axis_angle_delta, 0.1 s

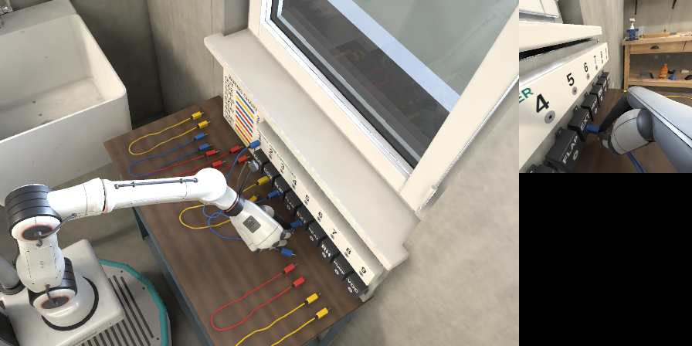R 691 -226 68, 64 -3 -77, -5 -100 0, 0, tips 20 55 176, 23 78 179, 9 62 94, -14 58 84, -30 58 76. Base. Camera 227 -631 1248, 35 43 -83, 83 -56 7

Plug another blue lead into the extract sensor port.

position: -0.2 -0.2 0.2; rotation: -0.10 -0.59 0.80 0.6; gripper: 0.1; thumb: 0.2 0.9 -0.3; index: 0.2 -1.3 -0.4; middle: 0.0 0.0 -0.4; ring: -0.1 0.1 -0.4; little: 0.0 0.1 -0.3
base: 0.0 0.0 0.0
